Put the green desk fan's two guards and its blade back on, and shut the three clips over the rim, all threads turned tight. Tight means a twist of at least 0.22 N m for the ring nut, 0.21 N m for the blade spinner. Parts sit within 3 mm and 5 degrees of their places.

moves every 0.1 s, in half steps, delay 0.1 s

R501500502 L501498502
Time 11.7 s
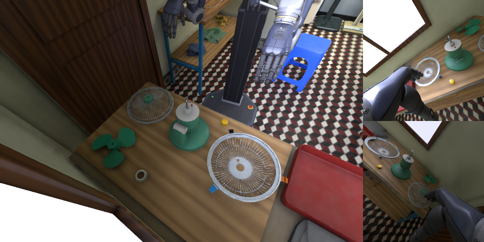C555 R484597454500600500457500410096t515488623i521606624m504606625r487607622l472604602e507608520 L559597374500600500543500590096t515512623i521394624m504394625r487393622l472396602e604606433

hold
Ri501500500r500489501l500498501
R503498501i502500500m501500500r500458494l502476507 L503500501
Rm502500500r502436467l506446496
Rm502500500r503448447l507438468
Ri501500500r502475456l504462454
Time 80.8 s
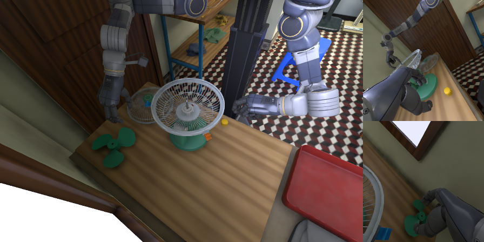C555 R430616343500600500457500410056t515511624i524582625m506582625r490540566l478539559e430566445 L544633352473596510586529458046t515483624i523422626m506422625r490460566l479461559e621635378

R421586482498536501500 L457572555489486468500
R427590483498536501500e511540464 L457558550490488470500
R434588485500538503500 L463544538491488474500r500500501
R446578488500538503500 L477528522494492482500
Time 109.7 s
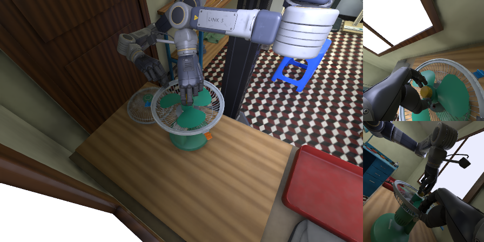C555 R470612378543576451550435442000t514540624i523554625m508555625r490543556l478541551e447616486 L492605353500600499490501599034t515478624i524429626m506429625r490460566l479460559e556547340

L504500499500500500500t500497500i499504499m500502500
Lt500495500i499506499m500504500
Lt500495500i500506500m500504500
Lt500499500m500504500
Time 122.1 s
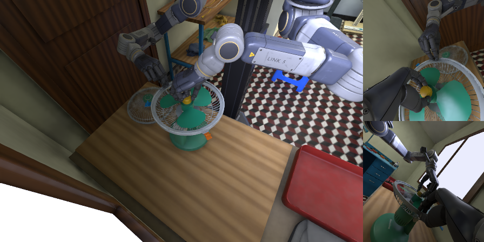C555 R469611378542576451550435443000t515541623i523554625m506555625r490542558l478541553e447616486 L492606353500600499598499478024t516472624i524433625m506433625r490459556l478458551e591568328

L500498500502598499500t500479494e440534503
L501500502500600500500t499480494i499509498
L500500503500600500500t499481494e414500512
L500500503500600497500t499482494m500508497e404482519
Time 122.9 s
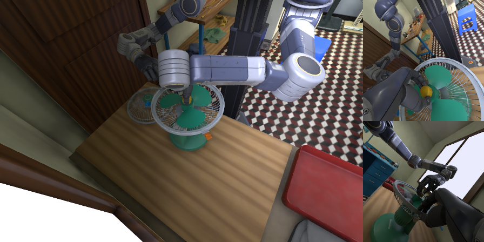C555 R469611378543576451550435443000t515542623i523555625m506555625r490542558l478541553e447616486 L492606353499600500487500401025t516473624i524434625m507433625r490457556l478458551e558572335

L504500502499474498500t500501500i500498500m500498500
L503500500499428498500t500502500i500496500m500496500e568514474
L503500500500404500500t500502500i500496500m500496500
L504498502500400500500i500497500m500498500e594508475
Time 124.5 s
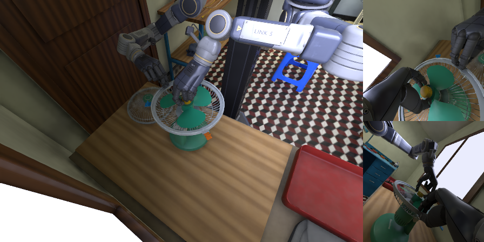C555 R469611378543576451550435443000t514542623i523554625m506555625r490542558l478541553e447616486 L492606353500600500569500572035t515478624i523428625m507428625r490459564l478461558e578553331

L501498502500398500500r500500502l501500501e400474533
L503500500500398500500e404470542
L503500500500402500500
L503498500499434498500
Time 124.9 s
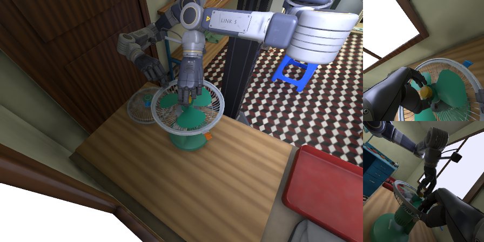C555 R469611378543576451550435443000t514542623i523554625m506555625r490542558l478541553e447616486 L492606353499600500501500600035t515478624i523428625m507428625r490459566l479461559e558548339

L503500500499474498500
hold
Lt500498500i500501500m500502500
Lt500495500i500504500m500504500
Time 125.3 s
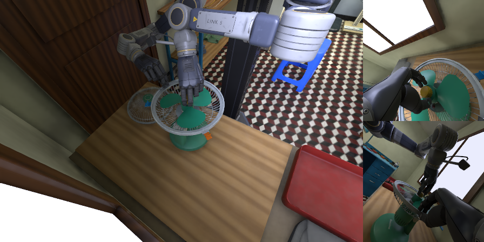C555 R469611378543576451550435443000t514541623i523554625m506555625r490542558l478541553e447616486 L492606353500600499489501599035t515478624i523428625m507428625r490459566l479461559e555549340

hold
Lt500496500i500504500m500504500
Lt500501500i500504500m500504500
Lt500497499i500501500m500501500
L503500500t501485496i499505499m499505498r500500498l500500498
Rt502512495i499489495 Lt502475492i499509497m499510496r500500497
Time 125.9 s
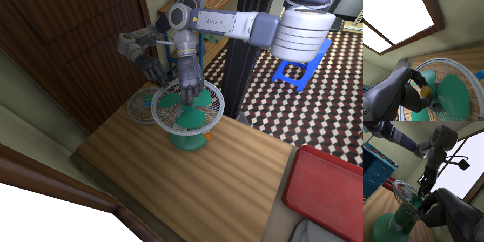C555 R469611378543576451550435443000t514542623i523554625m506555625r490542558l478541553e447616486 L492606353500600499489501599027t515475624i524433625m507432625r490459566l479461559e555549340

L503500500500502500500t502472490i499512496m499512495l501500497
L503500498502534499500i499513496m500513495r500500497e529490488
Ri497490496 L503498498502574499500r500500497l501499498
L504498499501594502500l500500498e586502465
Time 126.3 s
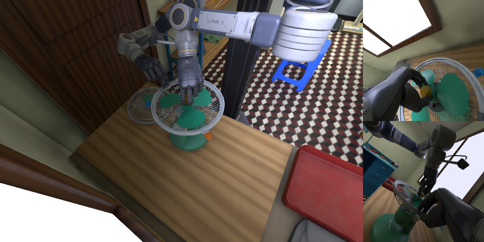C555 R469611378543576451550435443000t514542623i525554625m506555625r490542558l478541553e447616486 L492606353501600500508500600023t515472624i524434625m506433624r490460562l479461556e561548337

L502500499501600502500t502474491i498511497m499512496r500500497l500500498e595512466
L502500499500600500500t502476492m499511496l500500498
L503498500500600500500t502477493i498510498m500510497r500499497l500499498e595536473
L502500499501596502500t501479494i499509498m500509497l500499498
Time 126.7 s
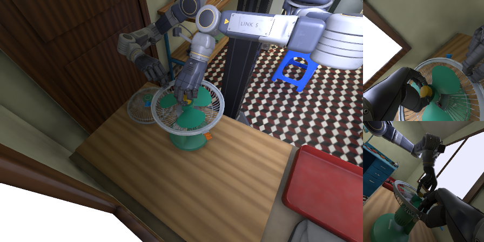C555 R470611378543576451550435443000t514541623i524555625m506555625r490542558l478541553e447616486 L492606353501600500573500568023t516472624i524434625m506434625r490460559l479460554e582552331

L500500500501592502500t500481494r500499498l500499498
L500500500501588502500t500482494i499508497m500508497r499499498e540558490
L500500500501588502500t500484495i499507498m500507497l500499499
L501500502500588500500r499499499
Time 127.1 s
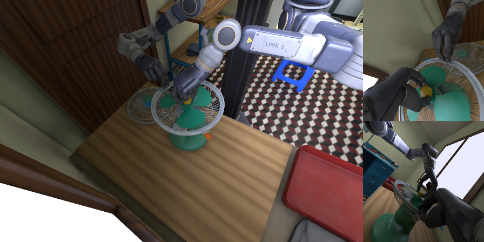C555 R470611378542576451550435443000t514541623i524554625m506555625r490542558l478541553e447616486 L492606353501600500599499514024t516472624i524434625m506433625r490458557l478459552e591561328

L501500502500590500500t500481494i499508498m500508497r500499499
L500500500500594500500t501478493i498509498m500509497e453546500
L501500502500598500500i498510498m500510497
L500500503500600500500t501477492i498510497e422516509
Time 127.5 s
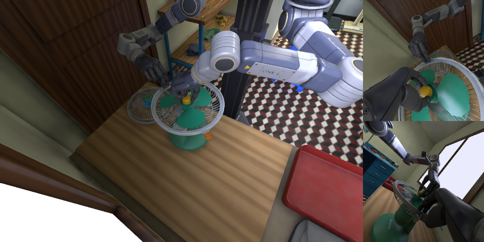C555 R470611378542576451550435443000t514541623i524554625m506555625r490542558l478541553e447616486 L492606353500600500581500441024t516472624i524433625m506433625r490457556l478458551e583576328

L500500503500602500500t501478493
L501500502498602501500i499509497m500509497e406488521
L501500502497602500500t500479494m500508497
L501500504497592500500t500485496i499506499m500506498e411470532
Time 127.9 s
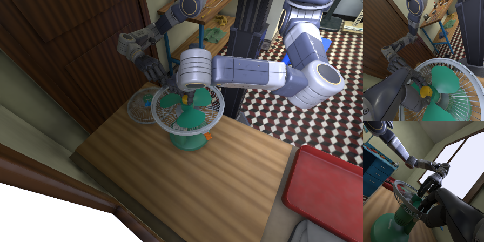C555 R470611378543576451550435443000t514541623i524554625m506555625r490542558l478541553e447616486 L492606353499600501527501404023t516472624i523434625m506434625r490457556l478458551e569575330

L501498504499556498500t500496499i500502499m500502499
Lt500501500i500499500m500499500
L503500500497504500500t499502500i500498500m500497500
L503500500t499502499i500496500m500496500
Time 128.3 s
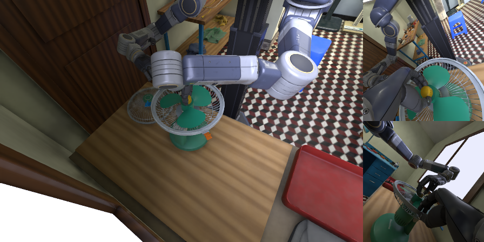C555 R470611378543576451550435443000t514541623i524555625m506555625r490542558l478541553e447616486 L492606353500600501484501401026t517475624i524433625m506434625r490457556l478458551e557572335

Lm500496500
Lt499501500i500499500
Rt503512496i498489496m500490495 L503498500499490498500t499501500m500499500
L503498500499454498500e543504480
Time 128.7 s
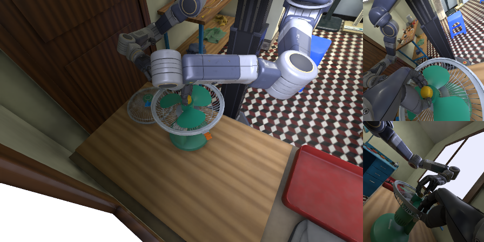C555 R469611378543576451550435443000t514541623i524555625m506555625r490542558l478541553e447616486 L492606353500600500484500401033t516477624i523430625m506429625r490457556l478458551e557572335

L503500498500418500500
L504500499501402502500i500499500r500501501l500501501e594514469
L504498499500398503500m500499500r500503503l500500503
L503498500500398500500i500498500r500502506l500501504e595496483
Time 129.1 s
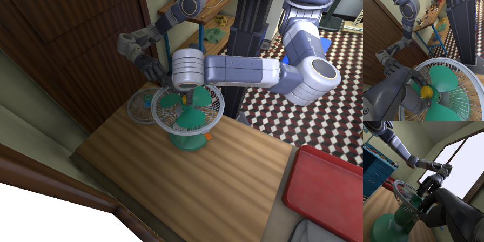C555 R469611378543576451550435443000t515541623i525554625m507554625r490542558l478541553e447616487 L492606353500600499543499410033t516478624i523430625m506429625r490458556l478459552e576574329

Rt502507498i498493498m499493497 L501498502501400502500r500501504l501503504
Rm499494497r500500501l500500501 L501500502500406503500r500500503l501502505e568464497
L503500500501408502500r500500502
L503500500501412502500r500500502
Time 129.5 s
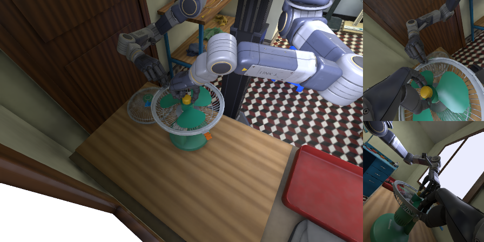C555 R469611378543576451550435443000t515541624i524554626m507555625r490542558l478541553e447616486 L492606353500600499589499455034t516478624i523429625m506428625r490460561l479461556e589569328

L501498502501416502500r500500502l500500502e508426511
L501498502500416500500r500500502
L502500503500416500500r500500502e464476505
L501500502501414502500r500500502e444508499
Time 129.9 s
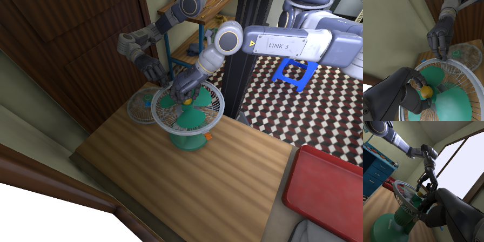C555 R469611378543576451550435443000t515541624i524555626m507555625r490542559l478541554e447616486 L492606353501600499597500526034t516478624i523429625m506428625r490460564l478461560e589554330

L500500500501408502500
Ri498492497r500499501l501499501 L500498500500402500500
L500498500500400500500e402470529
L500500500500398500500e401478535
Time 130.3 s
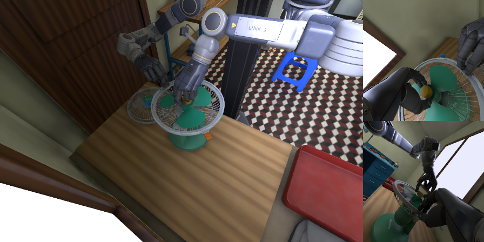C555 R469611378543576451550435443000t515541624i524555626m507555625r490542559l479540554e447616486 L492606353500600500557500582034t516478624i523429625m506428625r490460566l478461560e571550333

L503500500500398500500e406480541
L504500502502408499500
L504498502502446499500
L504500502499482498500
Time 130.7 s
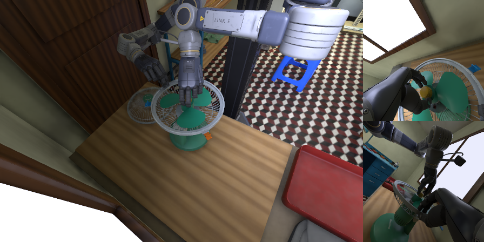C555 R469611378543576451550435443000t515541624i524555626m507555625r490541560l479540554e447616486 L492606353499600500492500600034t516478624i523429625m506428625r490460566l478461560e556548340

L504500499
Lt499496501i500503501m500504501
hold
Li500504500m500504500
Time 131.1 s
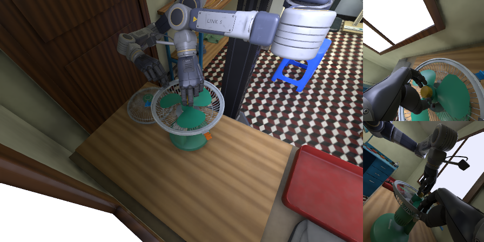C555 R469611378543576451550435443000t515541624i524555626m507555625r490541560l479540554e447616486 L492606353500600499489501599031t515476624i523430625m506430625r490460566l478461560e555548340

Lt500499500i500501500m500501500
Lt501491497i500504498m500504498r500500499l501500499
Lt502481494i499508498m500508497r500500497l501500497
L503500500500510500500t503474491i499512496m500512495e509494498
L502500499500546500500t503474491i498512497r500500497e539488486
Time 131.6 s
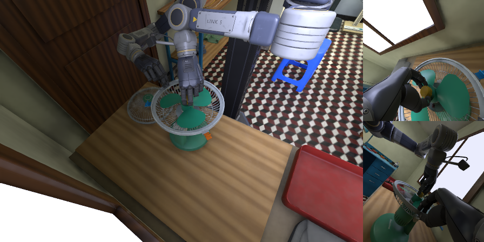C555 R469611378543576451550435443000t515541624i524555626m507555625r490541560l479540554e447616486 L492606353500600499492501600025t515472624i524433625m506433625r490460563l479461557e556547340

L502498499503582500500t502474491i498514496m499513495r500500497l501500497
L502498499501596502500e590504463
Rm499494498 L502500499500598500500r500500497
L503500500500600500500i499512497m500511496r500499497l500500498e597530469
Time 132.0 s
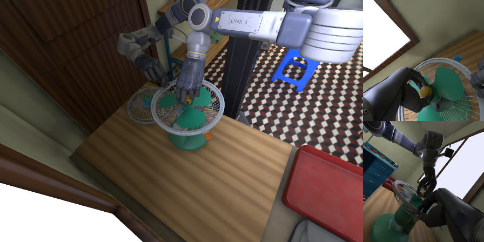C555 R469611378543576451550435443000t515541624i524555626m507555625r490541560l479540554e447616486 L492606353500600500548500588024t515473624i523434625m505434624r490460561l479461555e568547335

L503500500500600500500t502475492m501510497l500500498
L503500500500594500500t501477492i499511497m501509497r500499498e578548481
L501500502500588500500t501479493i498510497m500509497r500499498l500499498
L501500502500586500500t500481494i498509497m500508497
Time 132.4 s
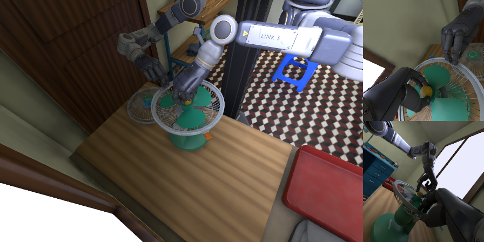C555 R469611378543576451550435443000t515541624i524555626m506555625r490541560l479540554e447616486 L492606353501600499597500526024t515472624i524433625m506434625r491459558l479461553e590558329

L501500502500588500500t500482495i499508498r499499499
Re502502499 L500500500500590500500t500483495m500507497r499499499l500499499e492562493
L500500500500592500500
L501500502500596500500r500498499
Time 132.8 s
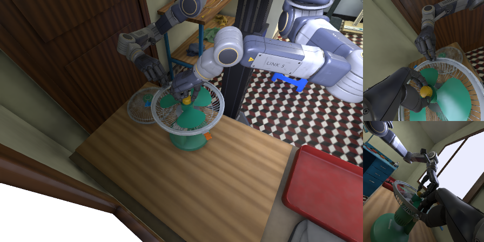C555 R469611378542576451550435443000t515541624i524555626m506555625r490541560l479540554e447616486 L492606353500600500595500468024t515473624i524433625m506434625r490458556l478459551e591569328

L501500502500600500500e434528505
L501500502500600500500t501481494i498509497m500508497l500499500
L500500503497600500500t501480494
L500500503497602500500t501479493i498510497e401486525
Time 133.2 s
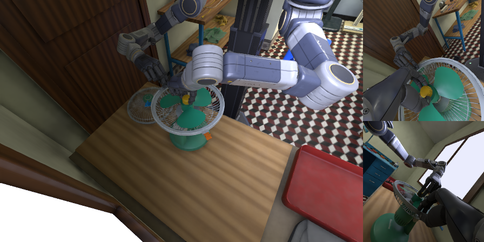C555 R469611378543576451550435443000t515541624i524555626m506555625r490541560l479540554e447616486 L492606353499600500549501413024t515473624i524433625m506434625r490457556l478458551e578576329

L502500503499602498500t500477493i499511497m500509497
Rt503508497i498491496 L502498503499582498500t500487497i499506499m500505499e417476530
L502498503499544498500t500499500i500501500m500501500
Lt500501500i500499500m500498500e483482508
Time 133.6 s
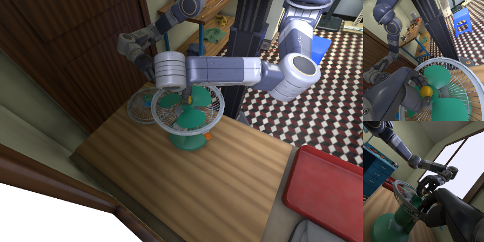C555 R469611378543576451550435443000t515541623i525555626m506555625r490541560l479540554e447616486 L492606353499600501486501401025t516473624i524433625m506434625r490457556l478458551e559573334

Rt502509497i497490496m499493497l500500499 L504500502496504498500t499502500i500497500m500497500
L503500500t499502500i500496500m500496500
Li500497500
Li500500499
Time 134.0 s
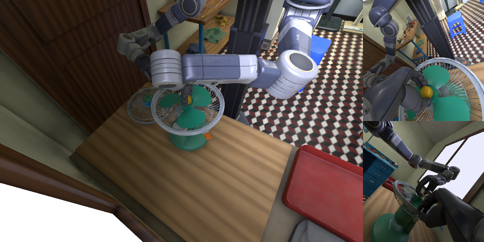C555 R469611378543576451550435443000t515541623i524555626m506555625r490541560l479540554e447616486 L492606353500600500483500401032t516477625i524429625m506430625r490457556l478458551e557571335

Rr499501499l500501500 L503500500500480500500i500501500
L503500500500440500500t500501499m500499500r500501502l500501501e556508475
L504498499500412500500t500501500i500499501r500500503l500500502
Rt503510496 L504498499500402500500l500500502e597512472
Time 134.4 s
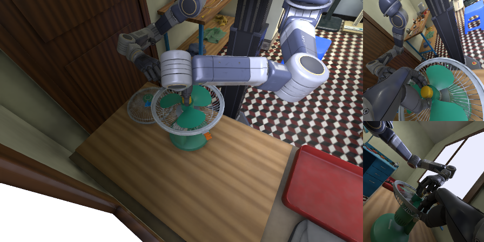C555 R469611378543576451550435443000t515541623i524555626m506555625r490542559l478541554e447616486 L492606353501600499522499402033t516478624i524430625m506429625r490457557l478459552e567573331

L503498500500400503500m500499500r500500502l500500501
L503500500500400503500t499500500i500499500r500503504l501502503e592490486
L503500500501400502500r500503504l501501503
Rt503511496i497489495m500492496 L503498500501402502500r500500504l500500503e564454499
